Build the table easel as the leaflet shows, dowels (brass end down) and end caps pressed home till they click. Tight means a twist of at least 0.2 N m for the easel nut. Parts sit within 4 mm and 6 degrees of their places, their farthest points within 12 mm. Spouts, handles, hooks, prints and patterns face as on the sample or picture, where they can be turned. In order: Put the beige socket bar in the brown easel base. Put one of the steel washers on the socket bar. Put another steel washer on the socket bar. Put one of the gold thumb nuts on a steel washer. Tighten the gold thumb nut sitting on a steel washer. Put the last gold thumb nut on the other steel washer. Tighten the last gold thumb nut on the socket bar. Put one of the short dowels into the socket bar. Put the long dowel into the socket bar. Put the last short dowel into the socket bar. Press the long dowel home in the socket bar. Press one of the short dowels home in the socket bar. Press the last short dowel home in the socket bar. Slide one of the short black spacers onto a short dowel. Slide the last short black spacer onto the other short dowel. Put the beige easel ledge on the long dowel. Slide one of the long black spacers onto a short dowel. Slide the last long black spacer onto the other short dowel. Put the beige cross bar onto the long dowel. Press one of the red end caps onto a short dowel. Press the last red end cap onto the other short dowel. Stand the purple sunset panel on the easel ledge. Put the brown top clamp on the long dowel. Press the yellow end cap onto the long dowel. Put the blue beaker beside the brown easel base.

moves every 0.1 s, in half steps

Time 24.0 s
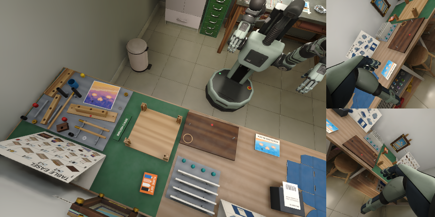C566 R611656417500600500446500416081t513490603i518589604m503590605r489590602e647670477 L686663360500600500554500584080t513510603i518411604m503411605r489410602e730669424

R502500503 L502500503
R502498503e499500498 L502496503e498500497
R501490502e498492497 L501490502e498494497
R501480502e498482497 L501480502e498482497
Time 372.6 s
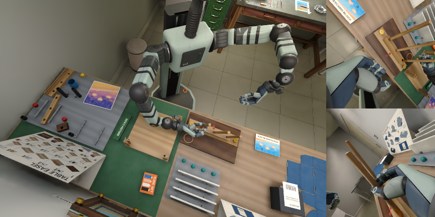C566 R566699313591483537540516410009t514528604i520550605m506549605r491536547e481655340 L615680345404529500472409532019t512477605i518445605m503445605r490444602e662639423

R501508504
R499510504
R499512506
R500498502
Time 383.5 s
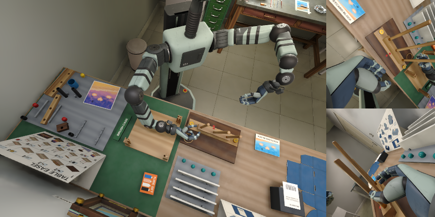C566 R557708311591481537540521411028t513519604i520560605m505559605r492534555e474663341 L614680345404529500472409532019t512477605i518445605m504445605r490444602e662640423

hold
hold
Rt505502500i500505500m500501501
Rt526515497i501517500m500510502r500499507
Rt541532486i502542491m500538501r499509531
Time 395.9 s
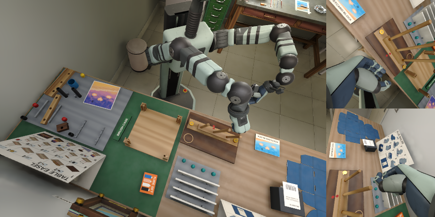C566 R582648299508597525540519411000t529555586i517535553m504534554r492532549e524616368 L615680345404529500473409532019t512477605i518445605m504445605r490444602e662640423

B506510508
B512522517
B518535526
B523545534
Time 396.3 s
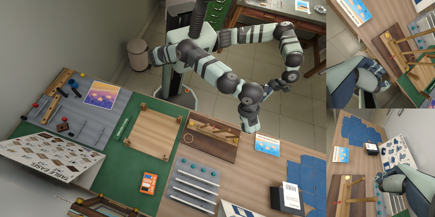C566 R596648299508596525544519412000t529555586i517535553m504534554r492532549e537616365 L626679347405530495471409530019t512477605i518445605m503445605r490444602e672640427

B527553539
B528556541
R493494504500500500500 B528556542
B526552540
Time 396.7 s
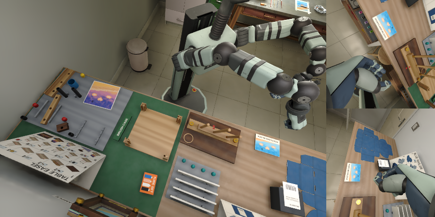C566 R641648304504596526554520418000t529555586i517535553m504534554r492532549e572616363 L666680355406529484468409527019t512477605i518445605m504445605r490444602e699640440

B523546535
B519538529
R491500501 B514526520
B507513511
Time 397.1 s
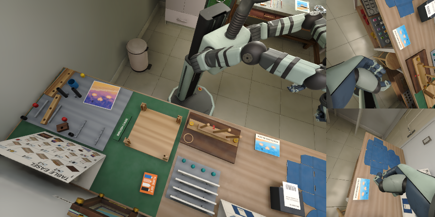C566 R672648312501596526561520424000t529555586i517535553m504534554r492532549e597616363 L692680364407528476466409524019t512477605i518445605m503445605r490444602e717640452

hold
hold
hold
hold
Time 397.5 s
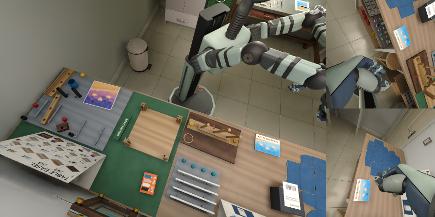C566 R670648312502596526562519424000t529555586i517535553m504534554r492532549e598616363 L690679365408529475465409524019t512477605i518445605m503445605r490444602e718639452

hold
hold
hold
hold
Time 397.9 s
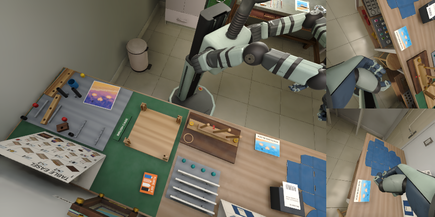C566 R673648312501596526562520424000t529555586i517535553m504534554r492532549e599616363 L692680365407529475466409524019t512477605i518445605m503445605r490444602e718640453

hold
hold
R483506499500502500500
R467512496500506500500
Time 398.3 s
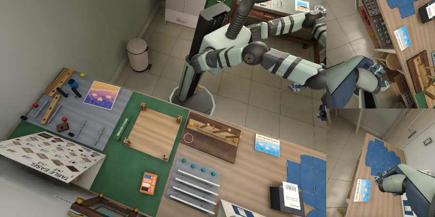C566 R671649312502596526561520424000t529555586i517535553m504534554r492532549e598615364 L692680365407529475465409524019t512477605i518445605m503445605r490444602e718640453

R441520489500512500500
R420526483499516502500
R407532482501518503500
R405534481501520503500
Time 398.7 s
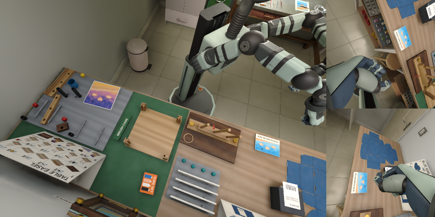C566 R657654309503596526553520418000t529555586i517535553m504534554r492532549e592608371 L692680365408529475465409524019t512477605i518445605m503445605r490444602e718640453

R405536481501520503500
R405536481499518502500
R407536482499518502500
R406536479501520503500
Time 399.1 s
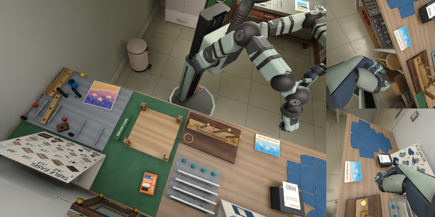C566 R637662304506596526541521411000t529555586i517535553m504534554r492532549e587604377 L692680365407529475465409524019t512477605i518445605m504445605r490444602e718640452

R406536479501520503500
R408536480501520503500
R407534482499518502500
R409534482499518502500
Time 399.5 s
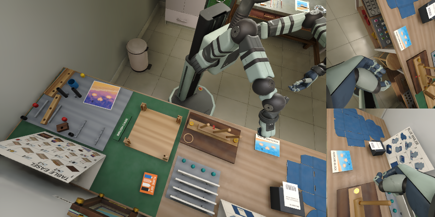C566 R618670299508596525527522406000t529555586i517535553m504534554r492532549e584603378 L692680365407529475465409524019t512477605i518445605m503445605r490444602e718640452

R415532483501518503500
R428528485501516503500
R448520489499510502500
R468512494499506502500
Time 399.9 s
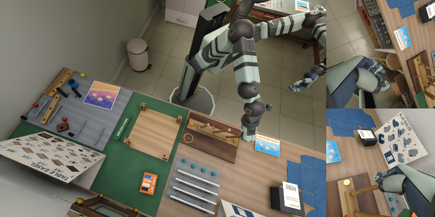C566 R603676296510596524517523404000t529555586i517535553m504534554r492532549e581602376 L692680365408529475465409524019t512477605i518445605m503445605r490444602e718640452

R484504497
hold
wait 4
R499498502
hold
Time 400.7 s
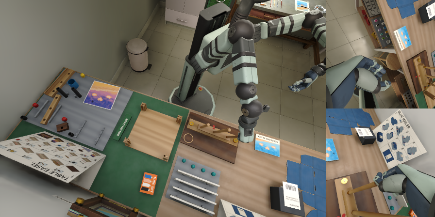C566 R602676296510597524515522404000t529555586i517535553m504534554r492532549e581602376 L692680365408529475465409524019t512477605i518445605m503445605r490444602e718640452

hold
R499500502
R499504502
R502508501
R502510501
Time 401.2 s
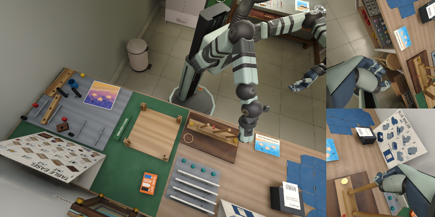C566 R602677295510597524515522404000t529555586i517535553m504534554r492532549e581603375 L692680365408529475465409524019t512477605i518445605m504445605r490444602e718640452

R501510503e511506494
R501508503
R501508503
R500508504
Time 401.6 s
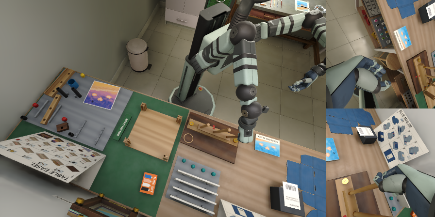C566 R603679296510597524515522404000t529555586i517535553m504534554r492532549e583603375 L692680365408529475465409524019t512477605i518445605m503445605r490444602e718640452

R498510504
R498510504
R500510504
R500510504
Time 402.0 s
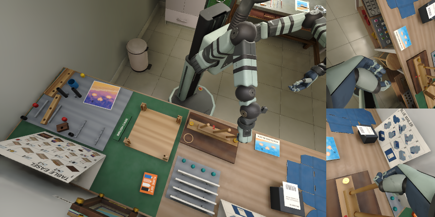C566 R603681296510597524515522404000t529555586i517535553m504534554r492532549e583603375 L692680365408529475465409524019t512477605i518445605m503445605r490444602e718640452

R498510504
R498510504
R498508504
R500508504
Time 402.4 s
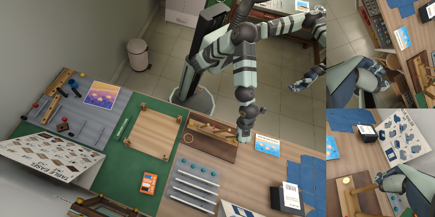C566 R603683297510597524515522404000t529555586i517535553m504534553r492532549e584604374 L692680365408529475465409524019t512477605i518445605m503445605r490444602e718640452

R497498501
R497498501
hold
hold
hold
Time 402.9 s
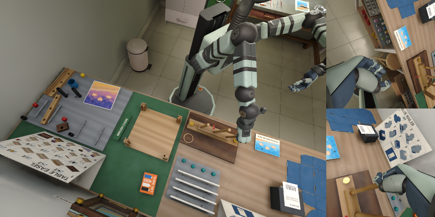C566 R603683297510597524515522404000t529555586i517535553m504534554r492532549e584604374 L692680365408529475465409524019t512477605i518445605m503445605r490444602e718640452

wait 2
R498500504500502500500
R497504507
R498506508
R499510506
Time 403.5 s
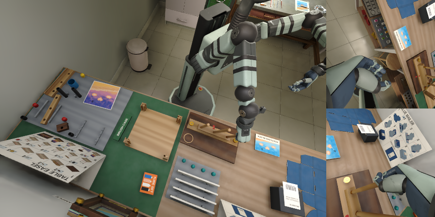C566 R603684297510597524514522404000t529555586i517535553m504534554r492532549e584604375 L692680365408529475465409524019t512477605i518445605m504445605r490444602e718640452

R500510504
R500514504
R499518506i500501501
R499522506
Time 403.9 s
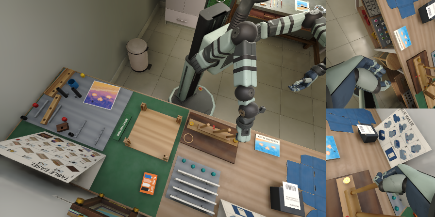C566 R603684297510597523514521403000t529555586i517535552m504534553r492532549e585604375 L692680365408529475465409524019t512477605i518445605m503445605r490444602e718640452

R498524508
R500528509
R499530511i500500503
R501534512
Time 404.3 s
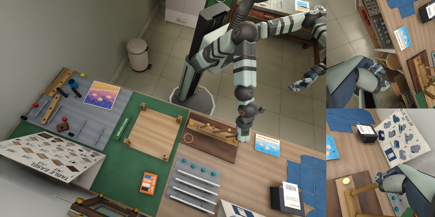C566 R603685298510597522514520403000t529555586i517536551m504534552r492532549e585604375 L692680365408529475465409524019t512477605i518445605m503445605r490444602e718640452

R499534511m501500502
R499528511i500500503
R500530513i500500504m500500503
R500534513
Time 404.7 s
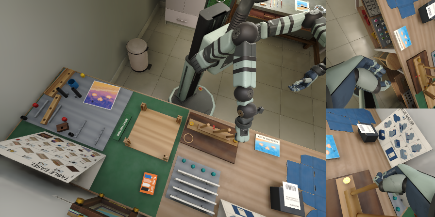C566 R604687298510597521514520403000t529555586i517536552m505534552r492532549e585604374 L692680365408529475465409524019t512477605i518445605m503445605r490444602e718640452

R500538513
R499502497500500500500
Ri501500505
hold
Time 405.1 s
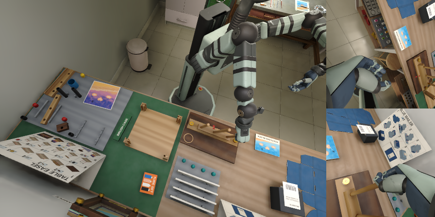C566 R604687297511597521514519403000t529555586i517535555m504534555r492532549e585604375 L692680365407529475465409524019t512477605i518445605m503445605r490444602e718640452

R497502505i500499500
Ri499500500m500501500
Ri499500499
Rm500500499
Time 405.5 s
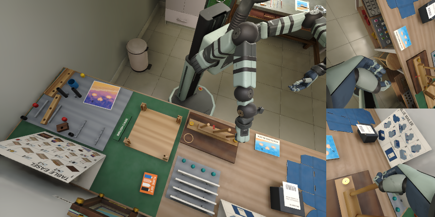C566 R604687297511597521514519403000t529555586i517535555m504534554r492532549e585604375 L692680365408529475465409524019t512477605i518445605m503445605r490444602e718640452

R497500501i500500499
R496494500502500501500
R495482497
R494466495503498499500
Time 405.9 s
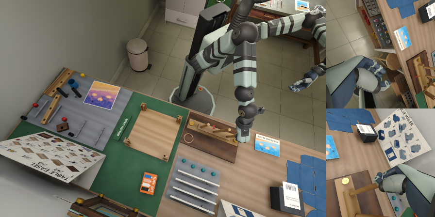C566 R603685297510597522514520403000t529555586i517535554m504534554r492532549e585604375 L692680365408529475465409524019t512477605i518445605m503445605r490444602e718640452

R493456497504498500500
R494450508
R495446524504500502500
R498440547
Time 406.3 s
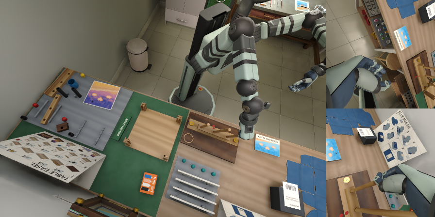C566 R602674300509596525514523404000t529555586i517535554m504534554r492532549e582602379 L692680365408529475465409524019t512477605i518445605m503445605r490444602e718640452

R498440563e501486564
R487444567501500503500e533496568
R472454562e552508555
R446472550e540510534
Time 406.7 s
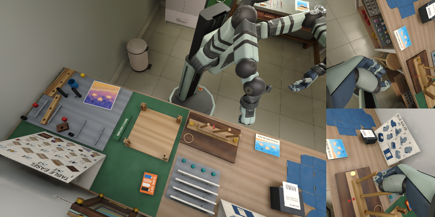C566 R599663313508597525514524404000t529555586i517535554m504534554r492532549e587601393 L692680365407529475465409524019t512477605i518445605m503445605r490444602e718640452

R422488537e517506516
R405500525e496500500
R404510513e484496486
R413528498e479494468
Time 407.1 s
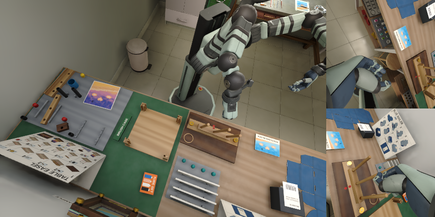C566 R582663317508596525514524404000t529555586i517535554m504534554r492532549e587601395 L692680365408529475465409524019t512477605i518445605m503445605r490444602e718640452

R424544483501500498500e479498451
R434552472e489506433
R443550470498500499500e491510432
R457538478
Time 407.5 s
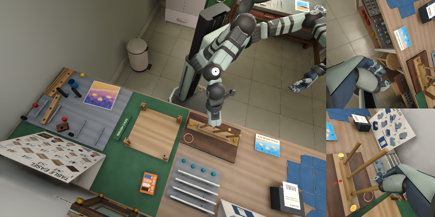C566 R567674311509596525515523404000t529555586i517535554m504534554r492532549e584601383 L692680364408529475465409524019t512477605i518445605m503445605r490444602e718640452

R472524489
R486510496
R496502500
hold
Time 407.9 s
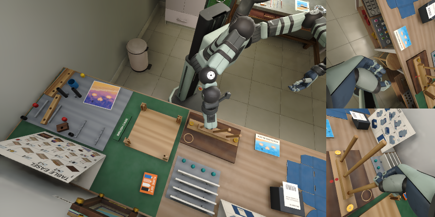C566 R565676310509596525515523404000t529555586i517535554m504534554r492532549e582602379 L692680365408529475465409524019t512477605i518445605m503445605r490444602e718640452

hold
hold
R498502504
R500506504
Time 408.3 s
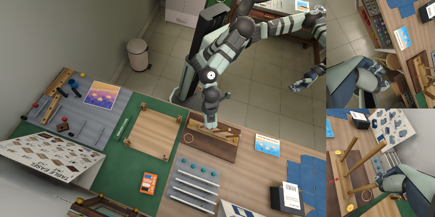C566 R565677311509597525515523404000t529555586i517535554m504534554r492532549e582602380 L692680365408529475465409524019t512477605i518445605m503445605r490444602e718640452

R502508505498500499500
R501508507
R501510507
R500510504
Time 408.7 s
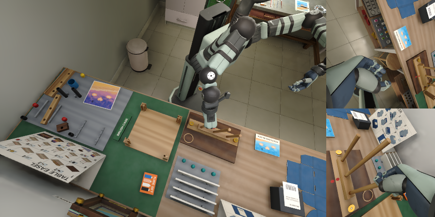C566 R566679311509597524515522404000t529555586i517535554m504534554r492532549e583602380 L692680365408529475465409524019t512477605i518445605m503445605r490444602e718640452

R500510504
R500510504
R498510504
R498510504
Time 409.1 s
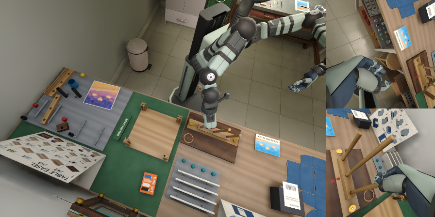C566 R566681312509597524515522404000t529555586i517535554m504534554r492532549e584602379 L692680365408529475465409524019t512477605i518445605m503445605r490444602e718640452

R497512505
R499512506
R500510504
R500510504
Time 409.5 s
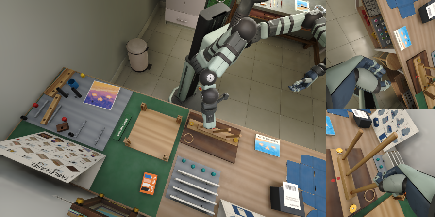C566 R566683312509597523515522404000t529555586i517535554m504534553r492532549e584603379 L692680365408529475465409524019t512477605i518445605m504445605r490444602e718640452

R499498502
hold
hold
R497500501
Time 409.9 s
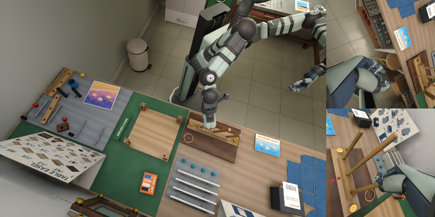C566 R566683312509597524515522404000t529555586i517535554m504534554r492532549e584603379 L692680365408529475465409524019t512477605i518445605m504445605r490444602e718640452

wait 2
R497500501
R497504501
R497508501
R498510504
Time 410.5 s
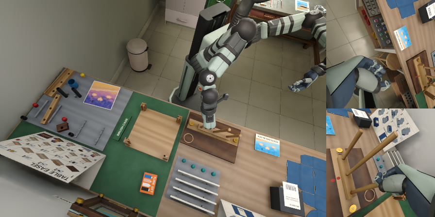C566 R566683312509597524515522404000t529555586i517535554m504534553r492532549e584603378 L692680365408529475465409524019t512477605i518445605m503445605r490444602e718640452

R500512504
R500512504
R501514507
R501518507
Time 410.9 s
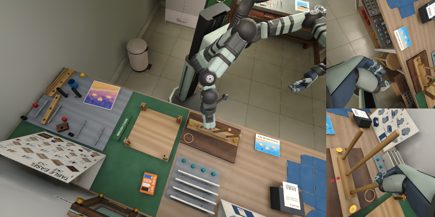C566 R566684313509597523515521403000t529555586i517536553m504534553r492532549e584603378 L692680365408529475465409524019t512477605i518445605m503445605r490444602e718640452

R501522507
R500524509m500500502
R499528511
R499530511
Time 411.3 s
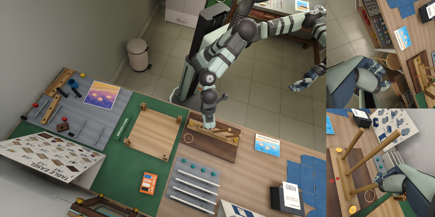C566 R566685313509597522515521403000t529555586i517536552m504534553r492532549e585603378 L692680365407529475465409524019t512477605i518445605m503445605r490444602e718640452

R500530509i501499503
R501524507
R501528512m500501503
R502532514
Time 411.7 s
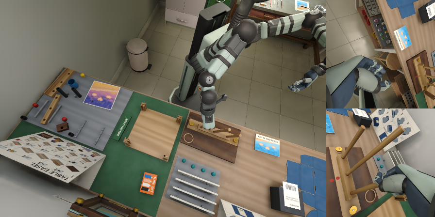C566 R566687313509597521515520403000t529555586i518535552m504534552r492532549e585603377 L692680365407529475465409524019t512477605i518445605m503445605r490444602e718640452

R498500499500500500500i500500504
hold
R496504498
Ri499500500m500500499
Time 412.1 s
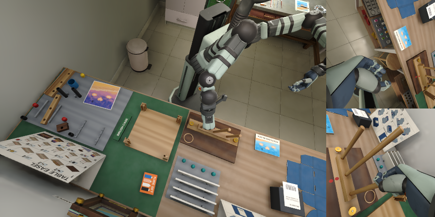C566 R566687312509597521515520403000t529555586i518535554m504534555r492532549e585603377 L692680364408529475465409524019t512477605i518445605m503445605r490444602e718640452

hold
R498502504i499500499
Rm500499499
R499498502
R497492501
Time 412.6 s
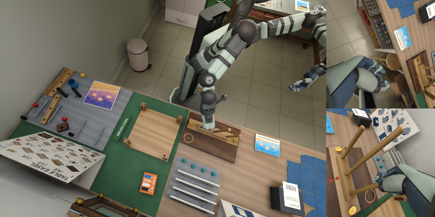C566 R566687312509597521515520403000t529555586i517535553m504534554r492532549e585603377 L692680365408529475465409524019t512477605i518445605m504445605r490444602e718640452

R496478498503500499500
R495466496
R496456494502500501500
R496450494502500501500e499498506
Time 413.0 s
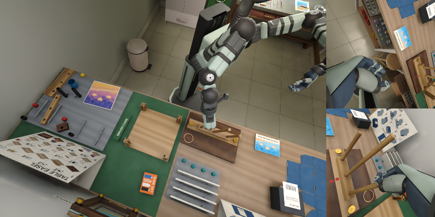C566 R566681311509597523515521403000t529555586i517535553m504533554r492532549e583602379 L692680365408529475465409524019t512477605i518445605m503445605r490444602e718640452

R497446497503500499500e504500502
R496444498e500498504
R498450499e497496507
R497462501e498498504
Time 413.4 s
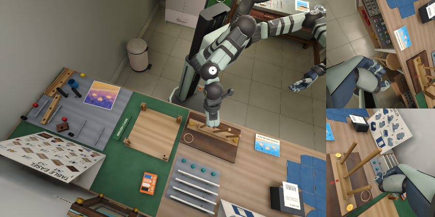C566 R566669311509597524514523404000t529555586i517535553m504533554r492532549e583601381 L692680365408529475465409524019t512477605i518445605m503445605r490444602e718640452

R497480503
R497492501
hold
hold
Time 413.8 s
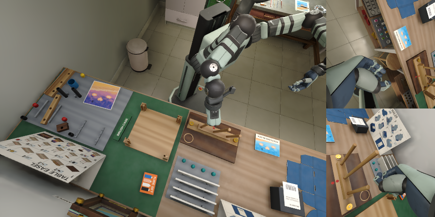C566 R565667311509597524515523404000t529555586i517535553m504533554r492532549e583601381 L692680365408529475465409524019t512477605i518445605m503445605r490444602e718640452

hold
hold
B499499500
B496496500
B490489500
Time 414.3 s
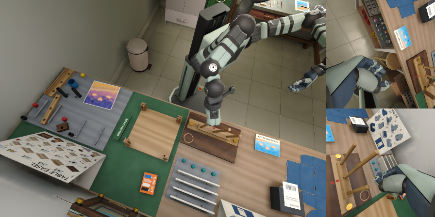C566 R565667311509597524515523404000t529555586i517535553m504533554r492532549e582601382 L691680365407529475466409524019t512477605i518445605m503445605r490444602e717640452

B483482500
B475475500
B469470500
B465465500
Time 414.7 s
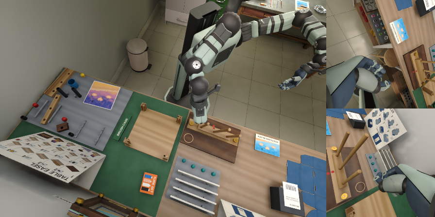C566 R548667314510597524515522404000t529555586i517535553m504533554r492532549e569601384 L675680368408529475465409524019t512477605i518445605m503445605r490444602e704639455

B461460500
R500502500 B457455501
B453452501
B451450500
